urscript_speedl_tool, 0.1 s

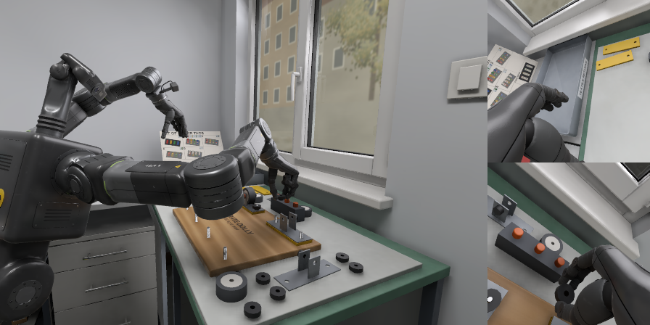R 123 226 791, 0 100 1, 90 -1 43, 21, tips 15 27 124, 24 62 126, 6 64 125, -10 43 56, -22 42 51. L -268 56 1015, 0 100 0, -49 0 -87, 96, tips 15 12 123, 21 -106 124, 4 -106 125, -13 -107 122, -28 -104 102. Base. Camera 335, 0 15 99, 100 -2 0

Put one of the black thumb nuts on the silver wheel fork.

speedl(in_tool([-0.030, -0.034, -0.002, 0.10, 0.01, -1.28]), a=5) # right
rq_move(238) # right
set_thumb([0.000, 0.000, 0.000]) # right
set_index([0.000, 0.000, 0.000]) # right
set_middle([0.000, 0.000, 0.000]) # right
set_ring([0.000, 0.000, 0.000]) # right
set_little([0.000, 0.000, 0.000]) # right
speedl(in_tool([-0.002, -0.007, 0.003, 0.00, 0.00, 0.00]), a=5) # left
rq_move(0) # left
set_thumb([0.000, 0.000, 0.000]) # left
set_index([0.000, 0.000, 0.000]) # left
set_middle([0.000, 0.000, 0.000]) # left
set_ring([0.000, 0.000, 0.000]) # left
set_little([0.000, 0.000, 0.000]) # left
set_base([0.000, 0.000, 0.00])
